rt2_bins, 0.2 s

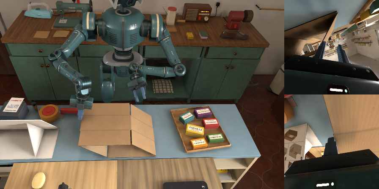R 607 -237 132, 24 -18 -95, 5 98 -17, 0. L 454 101 118, 90 19 -38, 6 84 55, 38. Base. Camera 1386 -13 1056, -71 9 -69, 7 100 6

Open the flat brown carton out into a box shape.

0 128 128 128 128 128 128 255 129 115 128 143 113 129 167 128 128 128
